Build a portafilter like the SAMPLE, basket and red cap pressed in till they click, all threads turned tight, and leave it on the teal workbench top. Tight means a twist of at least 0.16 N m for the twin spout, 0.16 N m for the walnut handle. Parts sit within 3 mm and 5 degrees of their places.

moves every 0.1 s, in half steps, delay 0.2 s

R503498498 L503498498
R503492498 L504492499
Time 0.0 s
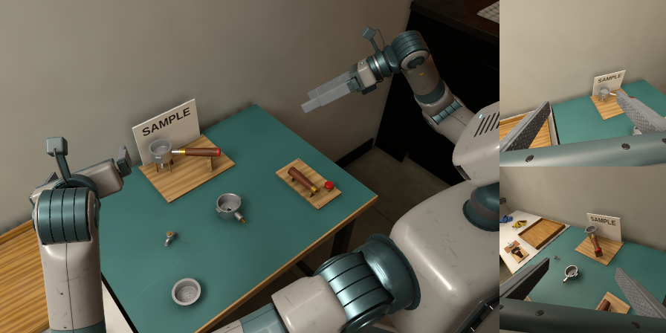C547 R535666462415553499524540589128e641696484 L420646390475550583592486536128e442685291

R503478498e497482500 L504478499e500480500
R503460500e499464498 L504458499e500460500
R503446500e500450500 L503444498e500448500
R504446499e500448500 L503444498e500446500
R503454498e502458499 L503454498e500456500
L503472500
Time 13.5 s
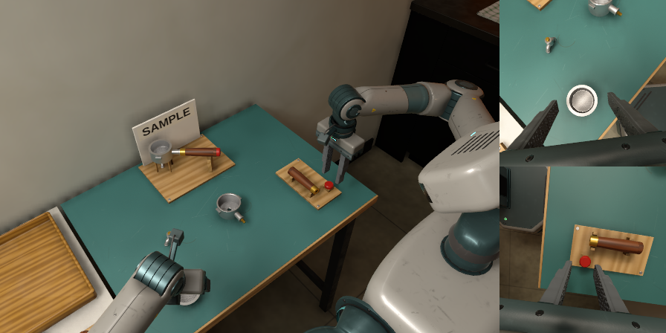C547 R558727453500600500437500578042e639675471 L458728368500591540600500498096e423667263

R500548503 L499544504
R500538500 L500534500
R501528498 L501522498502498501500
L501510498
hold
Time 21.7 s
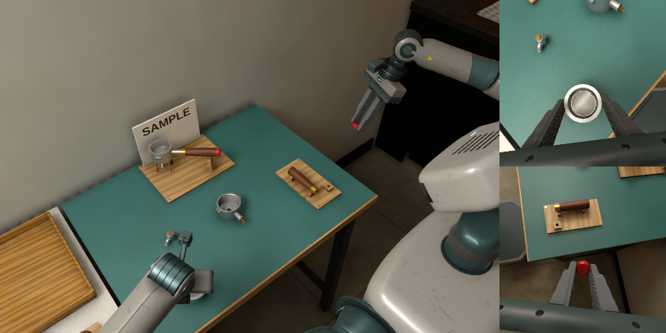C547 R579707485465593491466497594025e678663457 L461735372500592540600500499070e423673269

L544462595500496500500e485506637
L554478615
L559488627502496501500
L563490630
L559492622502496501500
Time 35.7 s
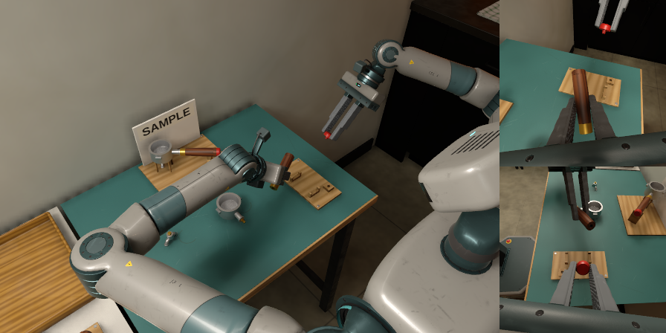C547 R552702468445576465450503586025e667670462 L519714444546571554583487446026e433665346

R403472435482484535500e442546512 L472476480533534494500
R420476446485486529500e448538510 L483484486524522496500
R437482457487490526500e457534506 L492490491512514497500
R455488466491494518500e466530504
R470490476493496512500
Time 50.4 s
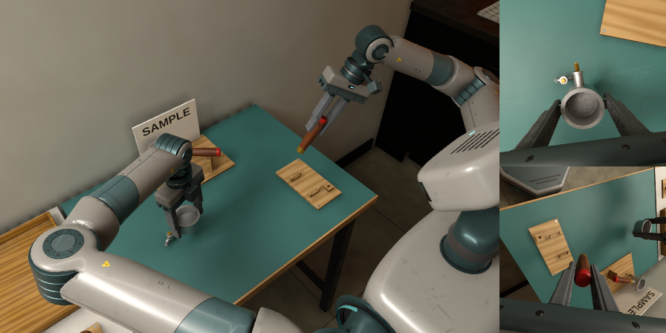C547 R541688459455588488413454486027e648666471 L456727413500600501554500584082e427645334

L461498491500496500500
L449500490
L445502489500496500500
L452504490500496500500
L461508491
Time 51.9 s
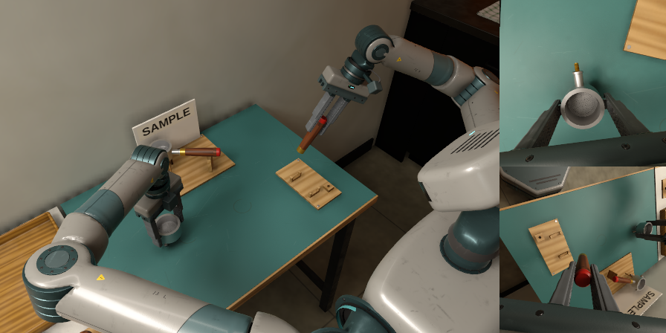C547 R541688459455588488413454486027e648666471 L442734411500600500552500586082e425649329

R500498497 L500504497500546500500e502498504
L500504497500594500500
L500504497500630500500
L501504498500644500500
L501504498501648498500
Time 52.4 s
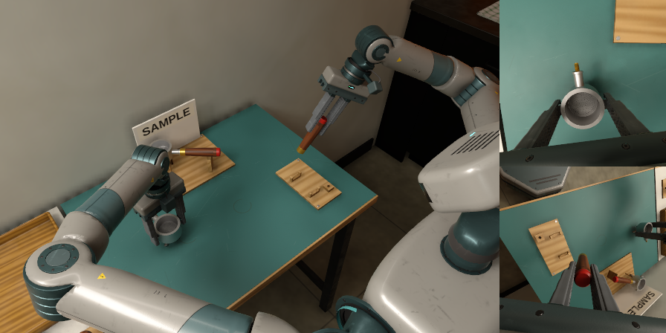C547 R541688459455588488413454486027e648666471 L442734411500600499575501567082e425649329

L501504498501648498500e500510503
L501504498501648498500
L503504497500648500500
L503504497500648500500
L503504497498650499500e502506507
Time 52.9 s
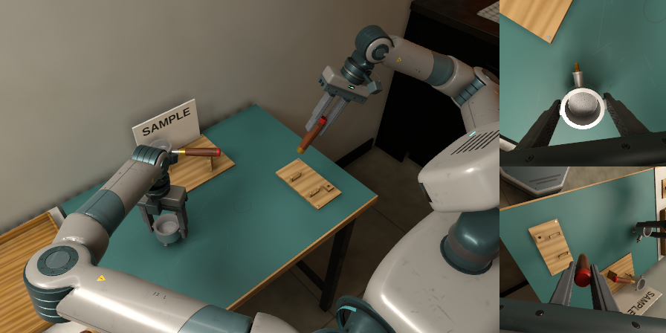C547 R541688459455588488413454486027e648666471 L442734411499600500595500469082e425650329

L503504497498650499500
L503504497498650499500
L503504497498648499500
L504504495498648499500e502506507
L504504495498648499500
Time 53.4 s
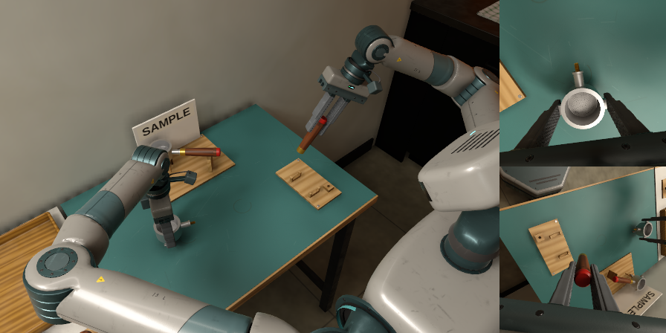C547 R541688459455588488413454486027e648666471 L442734411499600500519501402082e425650329

L504504495498648499500
L504504495498650499500
L504504495497650500500
L504504495497650500500e504504511
L502504494497640500500
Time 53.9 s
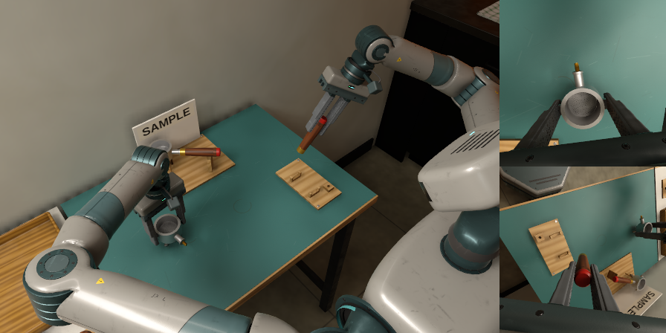C547 R541688459455588488413454486027e648666471 L442734411500600501424500435082e424651328

L502504494498602499500
hold
hold
hold
hold
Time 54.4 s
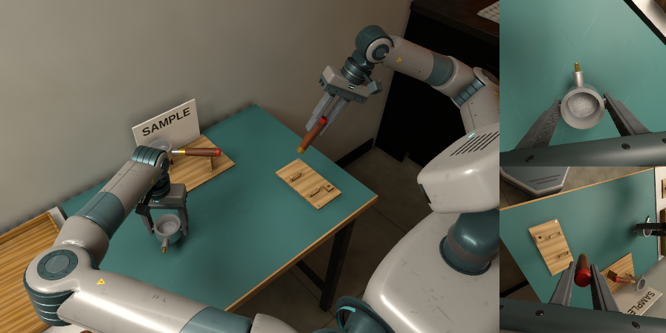C547 R541688459455588488413454486027e647667471 L442734411500600501400500505082e424651328

L501504496497502500500
hold
hold
hold
R495496493500494503500 L501492496498490499500
R488494490503486505500 L502476494498478499500
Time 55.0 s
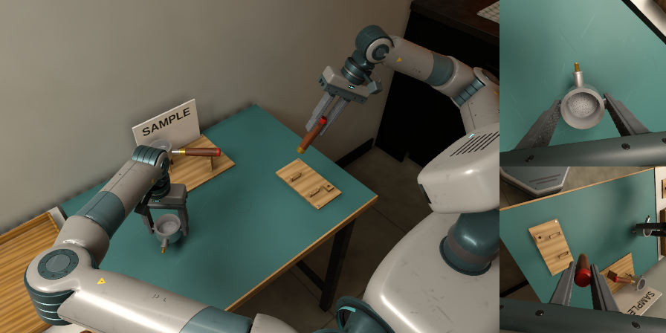C547 R541688459455588488413454486027e647667471 L442734411500600500400500507082e425651329

R475490480504472511500e487506503 L504450495500454500500
R464486474507460516500 L511422499503432497500
R457482468510450523500 L527414501505410491500
R452482464510446526500 L544420502507396482500
R449480461512444530500 L566434507508386473500e495480481
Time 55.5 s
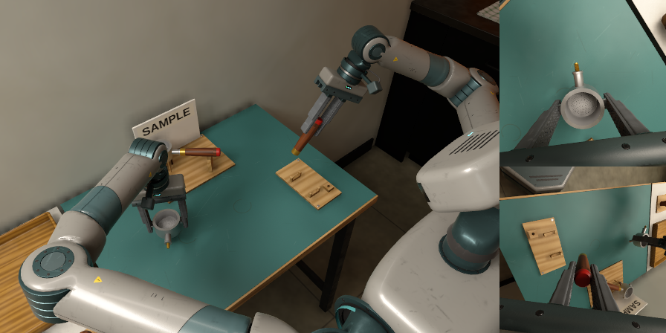C547 R537687456452586483419449471027e646667471 L443726411501600501402501479082e424648328

R448482463512444530500 L582446510508378465500e493490477
R449480461515446533500 L594454511507376457500e491496470
R449480461514448534500 L601456512502374450500e491502470
R449480461515448535500 L601458512498376445500e491506470
R449478464516450538500 L601458512494380441500e491510470
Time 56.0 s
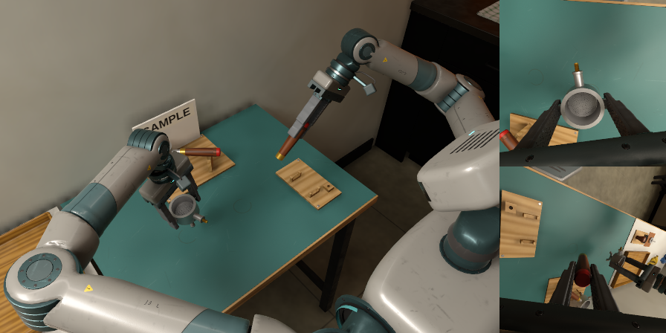C547 R527684450445578470446439442027e639672472 L456715413515598512445518419082e423643323

R450480463516452538500 L594460511488392442500e493510477
R454480465516454538500 L583464508487404443500e495510481
R457482468515460535500 L572468506486422450500e497506488
R461484471515466533500 L557474505488436457500e497506488
R469486475511472527500 L543480504491454467500
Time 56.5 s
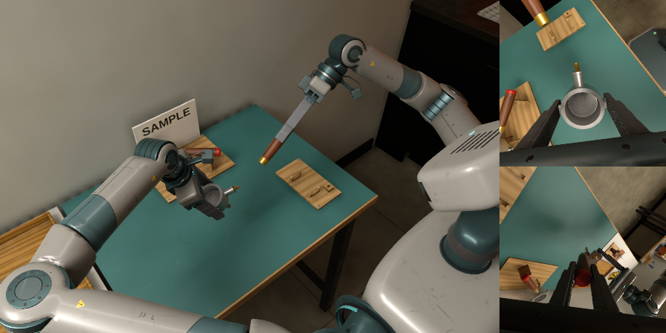C547 R516680442439565455492439421027e630679472 L477707416537588530537516408082e421644317

R475490480510478523500 L532484502492468475500
R483492486507484516500 L518488499494482485500
R489494491504490511500 L511492499
R497494495
hold
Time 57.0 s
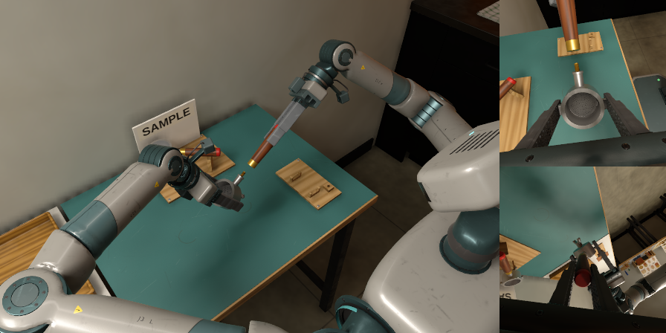C547 R510678438437558449516446418027e624684471 L484704417545582536563500422082e421645314

hold
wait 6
R503498497494506495500
R501500496484514487500
R499500494472524480500
R496502492466530475500
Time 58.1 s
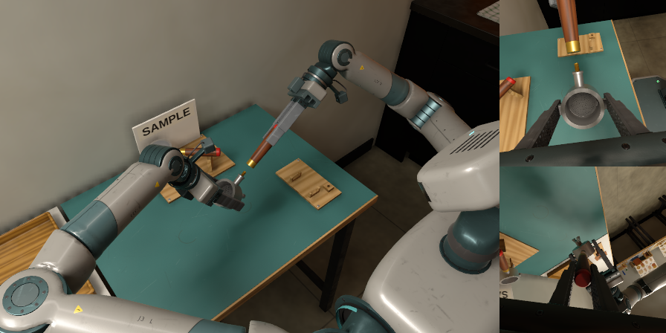C547 R509678438437557448517445418027e623685471 L484704417545582536563499422082e421645315

R492504491469526478500
R490508487478518482500
R486510486
R486510486495504496500
R486510486
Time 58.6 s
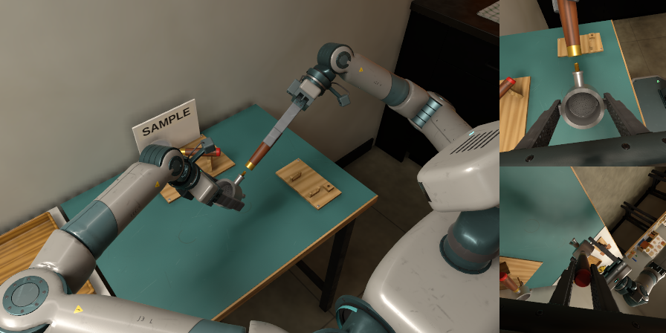C547 R508679436436557448495429429027e623685471 L484704417545582536563499422082e421645315

R488510486
R492508488
R495506491
hold
hold
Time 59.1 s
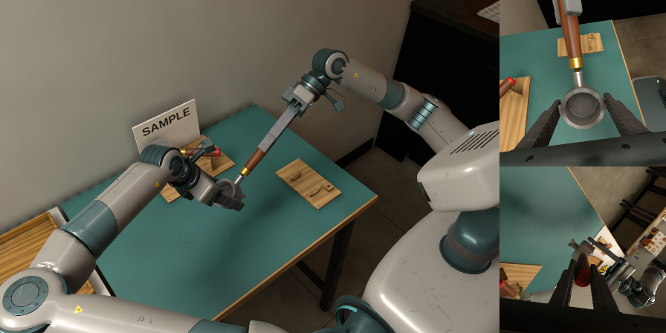C547 R505681434436557448492428431027e621686470 L484704417545582536563499422082e421645315

hold
R498500496469528475500 L503494500
R498500496438556450500
R498500496413578430500
R499500494403584422500
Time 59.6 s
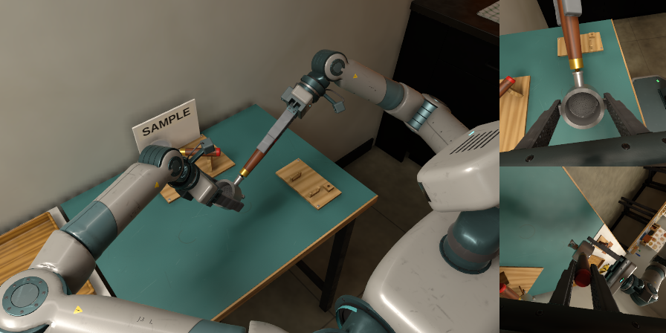C547 R505682434436557448483424438027e621686470 L484704417545582535563499422082e421645314

R499498494402586421500e514468508
R499498494402588421500
R499498494402588421500 L504494501503500500500
R499498494400588420500
R498498496400588420500
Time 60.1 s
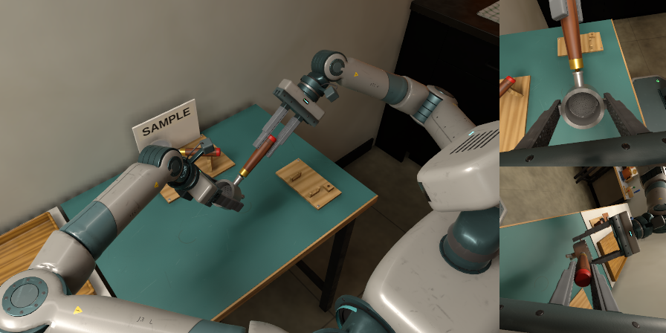C547 R505682434436557448426436520027e624680472 L484704417545582535563499422082e421645314

R498500496402588421500
R499498494402588421500
R499498494402588421500
R499498494402588421500e506466505
R498498496401588423500
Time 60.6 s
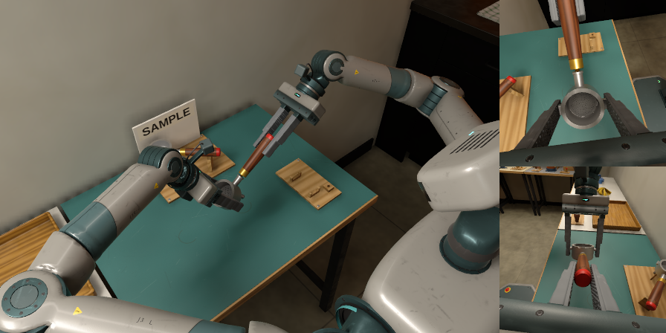C547 R505682434437557448447517583027e627674473 L484704417545582536563500423082e421645314

R498498496401588423500
R498498496402588421500
R498498496402588421500
R498498496402588421500e505458504
R498500496402588421500
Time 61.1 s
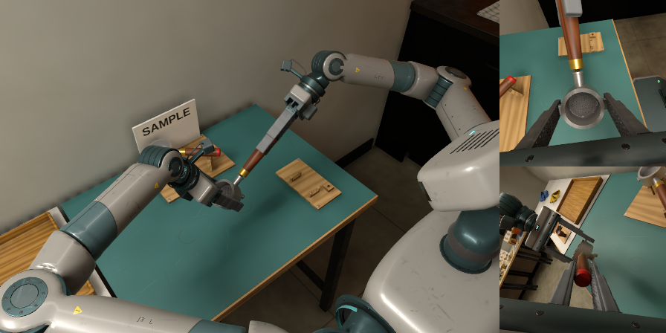C547 R505682434437557448526579555027e629667474 L484704417544582536564500423082e421645314

R498498496400588420500
R498498496400588420500
R498498496400588420500
R500498497402588421500
R501498496402588421500
